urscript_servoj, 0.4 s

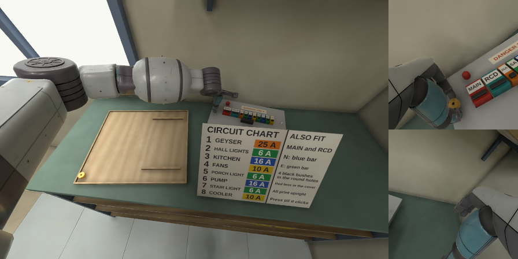R joints 81 112 -42 131 -100 74 -122, 470 -547 409, 0 0 -100, 87 -49 0, 119, tips 21 -14 152, 30 130 154, 6 130 155. L joints 105 24 -98 96 44 -63 71, 776 -80 87, 2 -1 -100, -97 25 -2, 11, tips 23 -37 153, 23 -80 155, 9 -56 79. Torso joints 469. Base. Head 3 52. Camera 197 4 623, 62 3 -79, 5 -100 0
servoj([1.4129, 1.9543, -0.7243, 2.2874, -1.7534, 1.2870, -2.1312]) # right
rq_move(0) # right
set_thumb([0.021, -0.014, 0.152]) # right
set_index([0.030, 0.130, 0.154]) # right
set_middle([0.006, 0.130, 0.155]) # right
servoj([1.8240, 0.4241, -1.7023, 1.6772, 0.7606, -1.0975, 1.2443]) # left
rq_move(232) # left
set_thumb([0.023, -0.037, 0.153]) # left
set_index([0.023, -0.080, 0.155]) # left
set_middle([0.009, -0.056, 0.079]) # left
set_torso([0.469])
set_base([0.000, 0.000, 0.0000])
set_head([0.0513, 0.9029])

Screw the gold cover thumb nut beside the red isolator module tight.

rq_move(222) # left
set_thumb([0.021, -0.033, 0.153]) # left
set_index([0.022, -0.082, 0.155]) # left
set_middle([0.009, -0.056, 0.086]) # left
set_base([0.000, 0.000, 0.0001])
